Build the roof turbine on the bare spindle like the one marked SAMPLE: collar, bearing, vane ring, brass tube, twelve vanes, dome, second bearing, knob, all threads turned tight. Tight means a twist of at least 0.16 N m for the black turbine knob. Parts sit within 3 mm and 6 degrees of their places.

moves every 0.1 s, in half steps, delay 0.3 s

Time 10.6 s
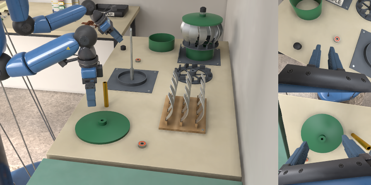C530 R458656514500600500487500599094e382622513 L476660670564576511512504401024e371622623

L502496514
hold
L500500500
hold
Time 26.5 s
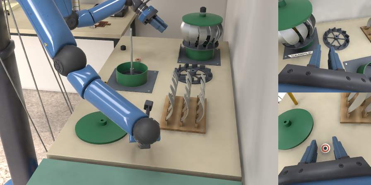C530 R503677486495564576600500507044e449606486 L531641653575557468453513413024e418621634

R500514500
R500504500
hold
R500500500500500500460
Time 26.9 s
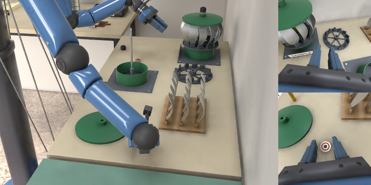C530 R502682486495564577600500507044e452603483 L531641653575558468453513413024e418621634

R500498500500500500460
R500498500500500500460
hold
R500500500500500500462
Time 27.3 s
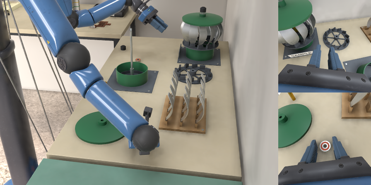C530 R502682486495564577600500507044e453602483 L531641653575557468453513413024e418621634

hold
R500498500
R500490500
R499478502498500499500
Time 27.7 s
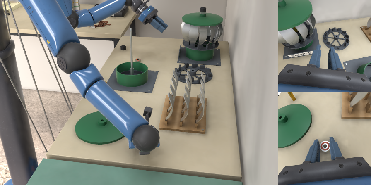C530 R502682486494564577600500507029e452602483 L531641653575557468453513413024e418621634

R500464509497500492500
R500452518499500484500
R501452527496500476500
R503454537491500467500
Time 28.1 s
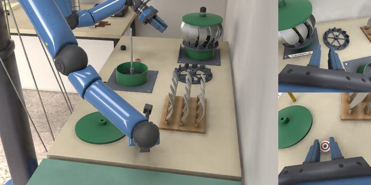C530 R503679486495565576600499507029e450605485 L531641653575558468453513413024e418621634

R503452550491500463500
R501450563490500464500
R498448579493500477500
R494446592498500490500
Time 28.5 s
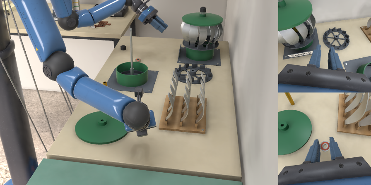C530 R503669492509569572597479508029e437615496 L531641653575558468453513413024e418621634

R493448599504500502500
R492450600506500507500
R491452602506500510500
R491454602506500512500
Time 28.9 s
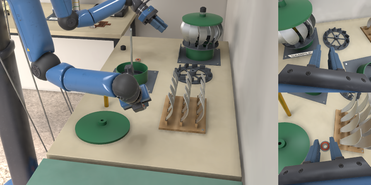C530 R502657510519570569594466509029e423621509 L531641653575557468453513413024e418621634

R491454602506500512500
R491454602506500510500
R491454604506498510500
R491454602504498511500
